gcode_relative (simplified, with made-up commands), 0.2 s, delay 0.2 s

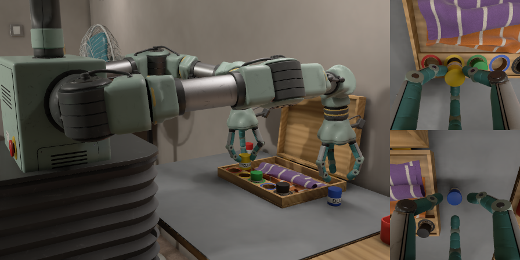R 688 -207 87, 10 0 -99, -50 -86 -5, 50, tips 0 -33 147, 28 16 147, -28 17 147. L 584 55 87, 11 0 -99, 50 -87 5, 30, tips 0 23 146, 20 -11 146, -20 -11 146. Base. Camera -166 -958 451, 48 85 -22, 87 -50 -1

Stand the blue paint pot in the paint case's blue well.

T1 G91 G1 X-0.7 Y-0.1 Z-8.4 A-0.2 B0.9 C0.0 S49.8
T2 G91 G1 X-0.1 Y0.5 Z-8.5 A0.0 B0.0 C0.0 S15.1
